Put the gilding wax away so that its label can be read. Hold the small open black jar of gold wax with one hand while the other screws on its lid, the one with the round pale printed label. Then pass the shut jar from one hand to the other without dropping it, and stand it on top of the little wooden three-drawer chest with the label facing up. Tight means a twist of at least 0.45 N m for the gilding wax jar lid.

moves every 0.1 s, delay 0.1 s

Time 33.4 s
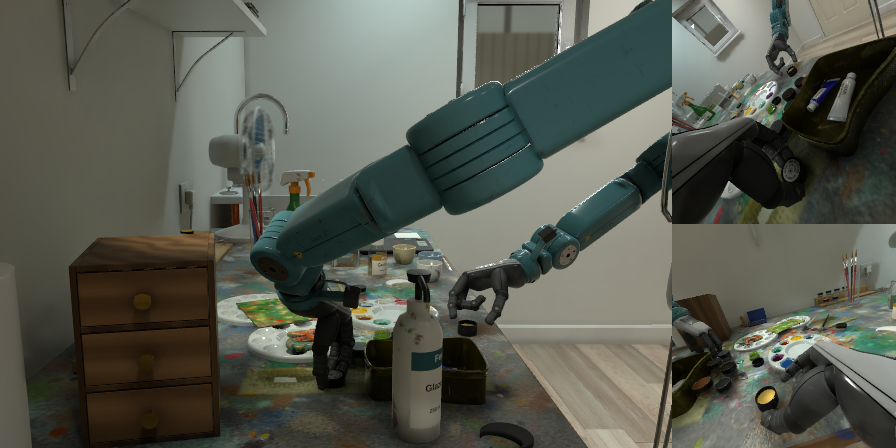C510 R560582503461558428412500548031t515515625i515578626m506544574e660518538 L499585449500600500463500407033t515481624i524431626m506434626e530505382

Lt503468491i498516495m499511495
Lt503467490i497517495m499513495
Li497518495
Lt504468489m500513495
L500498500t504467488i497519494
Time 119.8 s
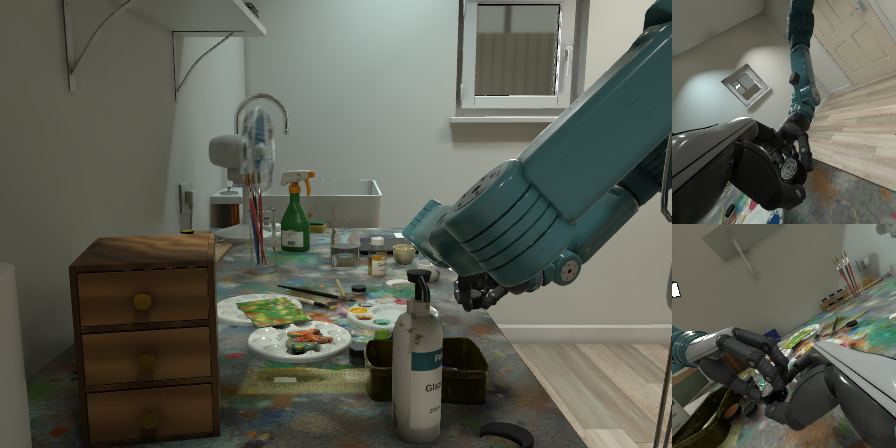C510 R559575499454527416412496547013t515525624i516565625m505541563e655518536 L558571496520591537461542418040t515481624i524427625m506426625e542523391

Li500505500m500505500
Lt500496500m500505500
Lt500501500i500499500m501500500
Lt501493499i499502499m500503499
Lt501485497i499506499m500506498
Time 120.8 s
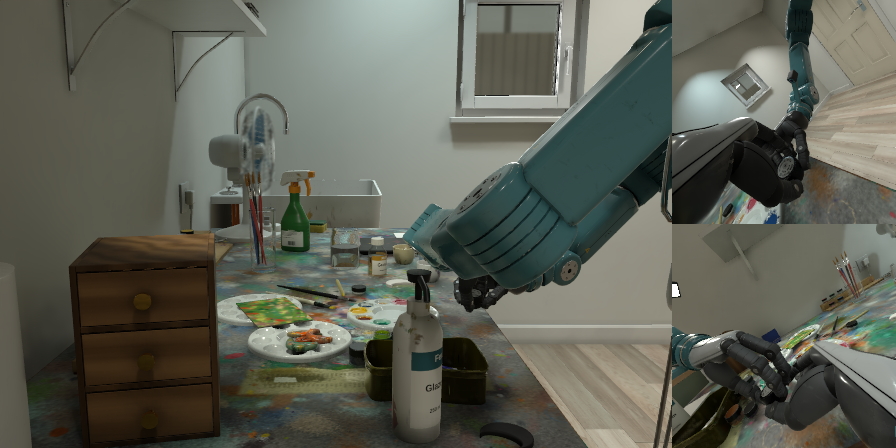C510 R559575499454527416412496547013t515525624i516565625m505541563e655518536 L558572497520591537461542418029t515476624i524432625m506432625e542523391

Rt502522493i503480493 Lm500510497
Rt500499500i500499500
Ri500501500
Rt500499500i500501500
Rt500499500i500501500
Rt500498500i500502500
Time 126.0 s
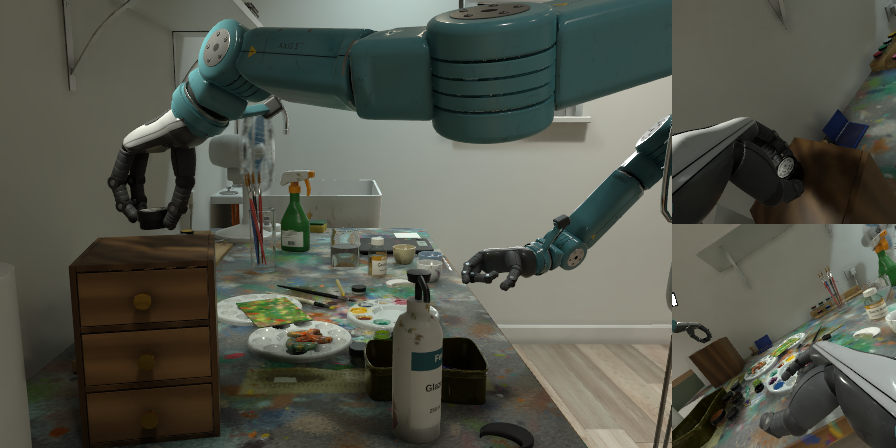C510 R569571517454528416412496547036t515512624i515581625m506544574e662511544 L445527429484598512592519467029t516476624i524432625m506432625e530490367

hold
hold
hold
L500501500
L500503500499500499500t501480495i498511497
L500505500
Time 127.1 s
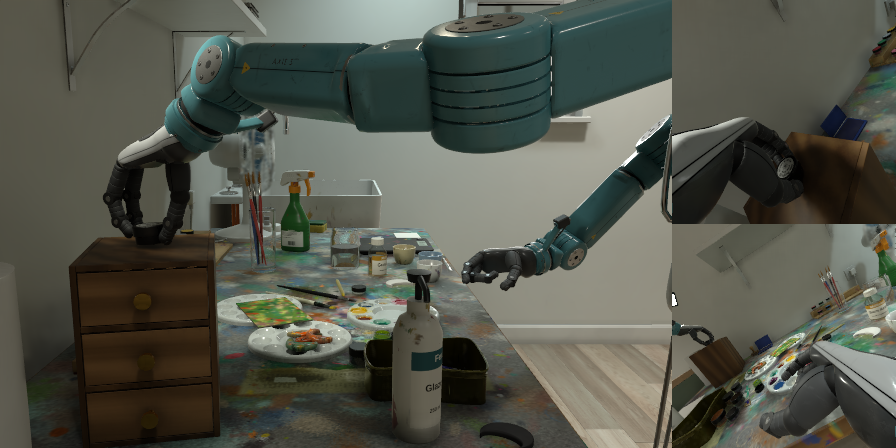C510 R569571517454528416412496547036t515512624i516581625m506544574e662511544 L445531429486598511593517467029t515476624i524432625m506432625e530491369

L500503500
L500502500
L500502500
L500503500
L500500500
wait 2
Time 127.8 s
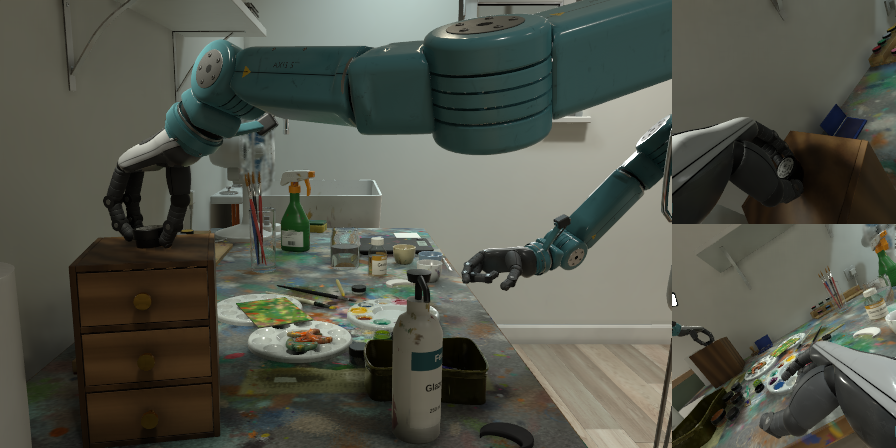C510 R569572517454528416412496547036t515512624i515581625m506544574e662511544 L445532429486598511593517467029t515476624i524432625m506432625e530492369

hold
Lt500481495m501510497
hold
Lt500485497i499508498m500507498
Lt501495499i500503499m499503499
Lt501501500i500499500m499500500
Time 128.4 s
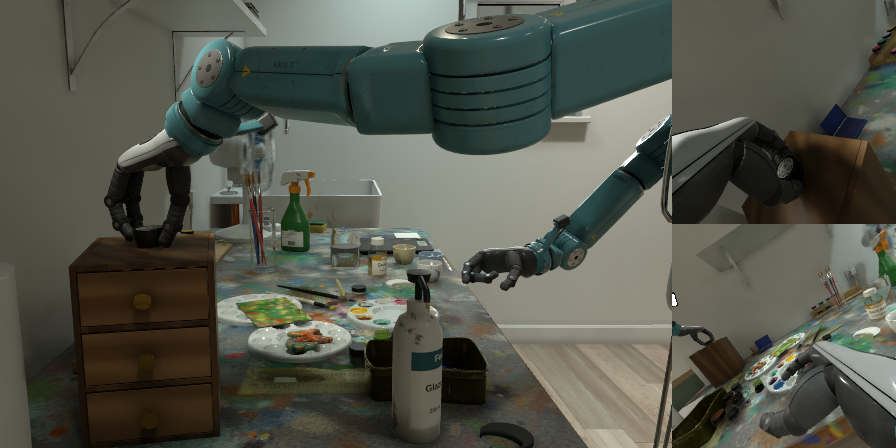C510 R569571517454528416412496547036t515512624i515581625m506544574e662511544 L445531429486598511593517467029t514476624i524432625m507431625e530492369

Lt501501500i500499500m499499500
Lt501501500i499498500m500498500
Lt500502500i500498500m500498499
Lt500506500i500493500m500494499
Lt500512500i500488500m500489500
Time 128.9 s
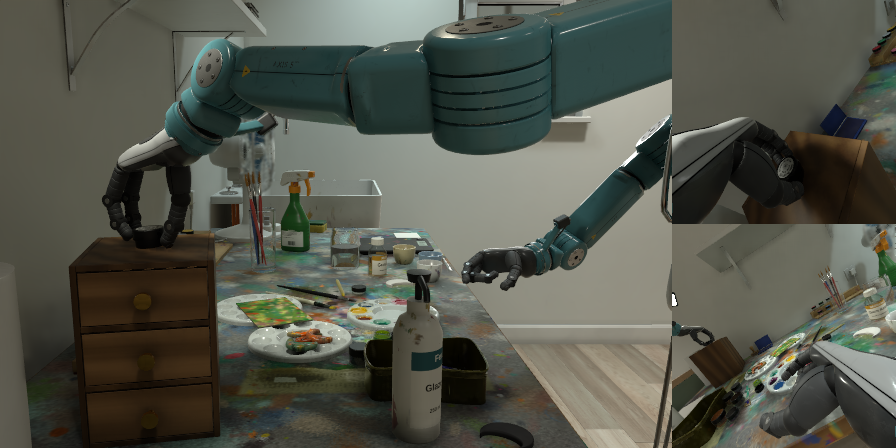C510 R569571517454528416412496547036t515512624i516581625m506544574e662511544 L445531429486598511593517467034t515478624i524429625m506429625e530492369

Lt501513500i500491500m500491500
Lt501512500
Lt500509500
Lt500507500
L500501500m501500500
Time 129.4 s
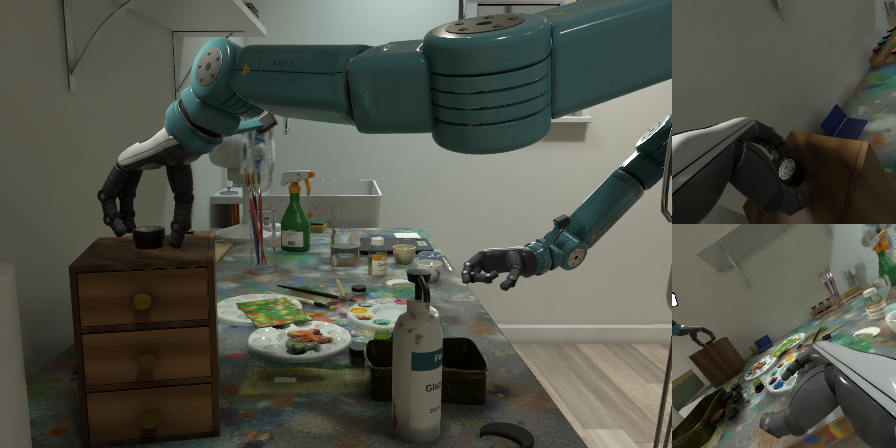C510 R569571517454528416412496547036t515512624i515581625m506544574e662511544 L444531429486598511593517467056t516490624i524419625m506419625e530492369

L502494500t500504500
L505484499t499502500
L512473497t499496500
L521469495t500494500
L532473493
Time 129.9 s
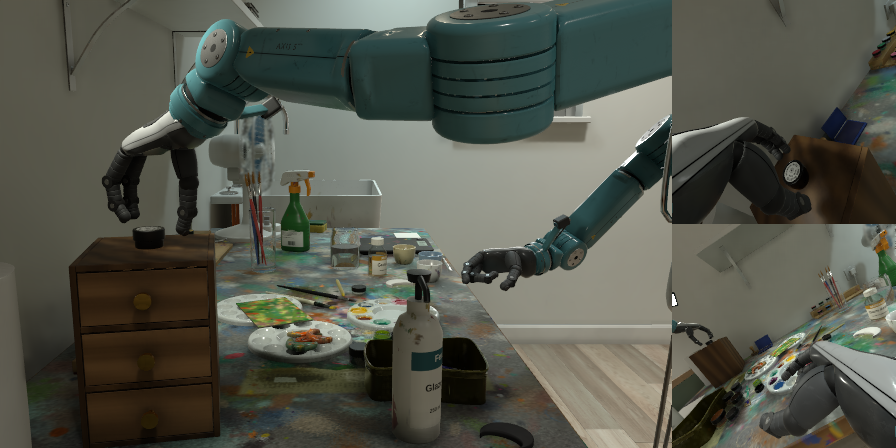C510 R569571517454527416412496547036t515512624i515581625m506544574e662511544 L448523428485598511593518467059t515492624i524419625m507419625e531486364

L540480491t500497500
L540485492500500500500
L537488493
L530492495
L522494496
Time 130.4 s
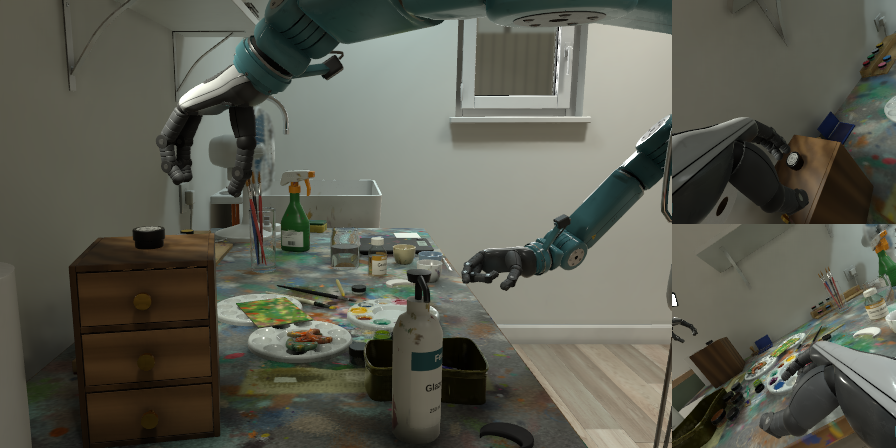C510 R569571517454527416412496547036t515512624i515581625m506544574e662511544 L466515425484598511593518467055t515488624i524419625m507419625e537469351

L512497497
L504499498500500499500
L500500500
hold
hold
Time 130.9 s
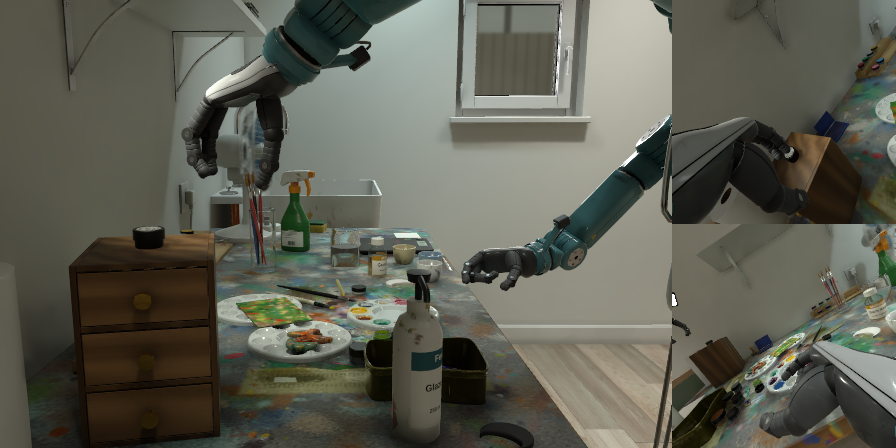C510 R569572517454528416412496547036t515512624i515581625m506544574e662511544 L472513424485598511593518467055t515488624i524419625m507419625e540461349

hold
hold
hold
hold
hold
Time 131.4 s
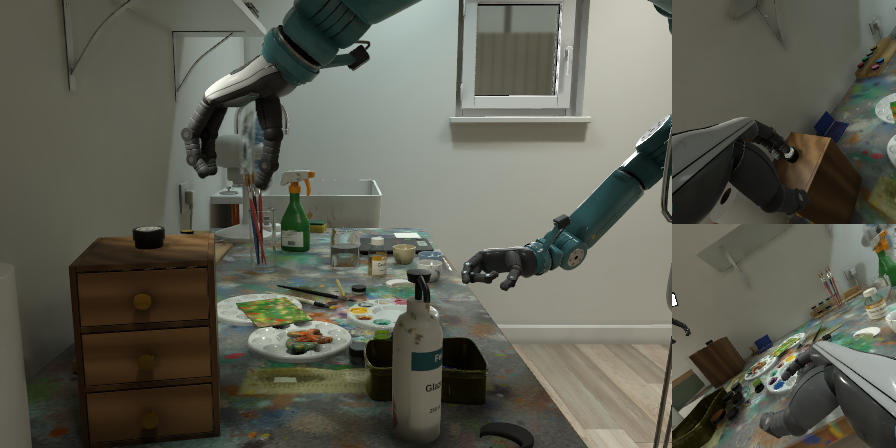C510 R569571517454528416412496547036t515512624i515581625m506544574e662511544 L472513424485598511593517467055t515488624i524419625m507419625e540461349

hold
hold
hold
hold
hold
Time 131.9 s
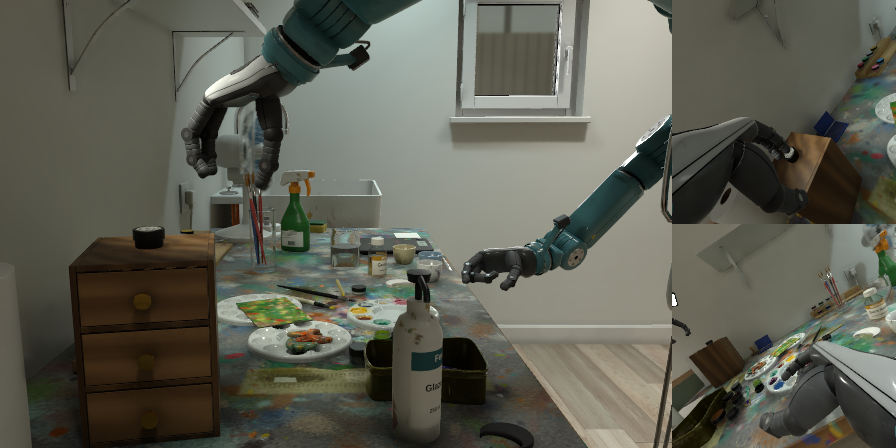C510 R569571517454528416412496547036t515512624i515581625m506544574e662511544 L472513424485598511593517467055t515488624i524419625m507419625e540461349

done
